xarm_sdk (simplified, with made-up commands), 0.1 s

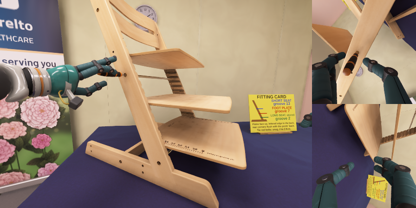R 492 -390 238, 83 25 -50, 47 15 87, 46, tips 0 -32 145, 12 31 147, -12 31 146. L 610 164 368, 86 -52 2, 37 58 -72, 54, tips 0 6 144, 12 -51 147, -12 -80 145. Base. Head 0 9. Camera 201 0 361, 99 0 -15, 0 -100 0
right.set_servo_cartesian([492.4, -389.7, 238.3, 119.7, 0.5, 107.3])
right.set_gripper_position(310)
right.move_thumb(0.0, -32.1, 145.2)
right.move_index(11.5, 31.0, 146.6)
right.move_middle(-11.5, 31.1, 146.4)
left.set_servo_cartesian([609.9, 164.0, 367.9, -88.5, 43.6, -120.1])
left.set_gripper_position(366)
left.move_thumb(0.0, 5.8, 143.8)
left.move_index(11.5, -50.7, 146.8)
left.move_middle(-11.5, -80.4, 145.2)
base.move(0.0, 0.0, 0.0)
head.move(-0.1, 8.6)

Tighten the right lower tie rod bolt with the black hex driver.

right.set_servo_cartesian([492.5, -389.7, 238.6, 119.7, 0.5, 107.3])
right.move_thumb(0.0, -32.2, 145.2)
right.move_index(11.5, 30.9, 146.7)
right.move_middle(-11.5, 31.3, 146.7)
left.set_servo_cartesian([608.9, 167.1, 375.0, -87.9, 43.8, -119.1])
left.set_gripper_position(381)
left.move_thumb(0.0, 6.0, 143.9)
left.move_index(11.5, -51.1, 146.7)
left.move_middle(-11.5, -85.4, 142.7)
